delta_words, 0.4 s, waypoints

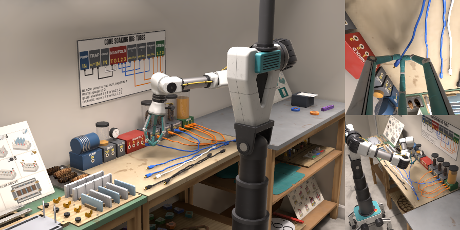R -92 712 2095, -14 99 -1, 3 0 -100, 1, tips 0 -13 199, 2 1 200, -5 3 197. Base. Camera 1634, 0 26 96, 100 0 0

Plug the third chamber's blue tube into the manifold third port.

R right 24 down 14 away 74 tipaway 1 cw 30 tipleft 2 open 5t500514495i482490491m512493495 B500500500
